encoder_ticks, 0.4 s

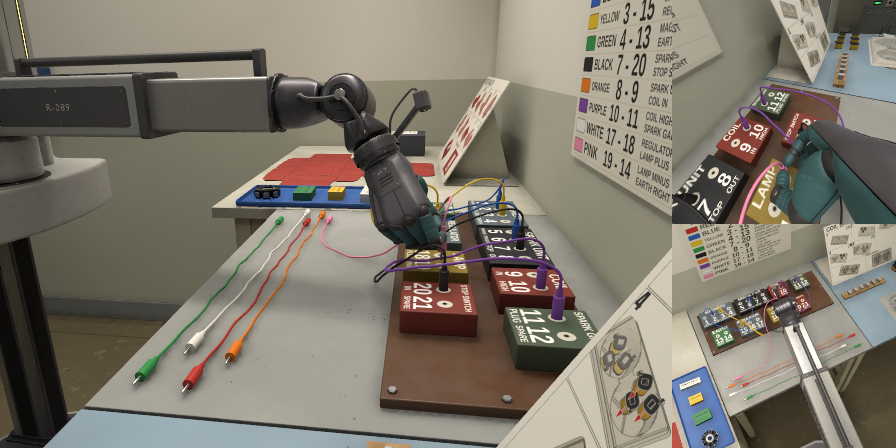R joints 5 90 175 -17 -58 99, 839 -88 82, 54 35 -76, 14 -94 -33, 0, tips 18 38 104, 19 59 104, 7 33 76, -8 29 69, -17 30 61. Torso joints 609. Base. Camera 829 -762 314, -19 93 -30, 98 20 -2
2100,3076,175,1858,1390,3179,0,18,38,104,19,59,104,7,33,76,-8,29,69,-17,30,61,609,0,0,2048

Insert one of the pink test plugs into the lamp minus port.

2099,3065,175,1855,1400,3184,0,17,41,102,19,56,103,7,33,77,-9,29,69,-17,31,63,609,0,0,2048
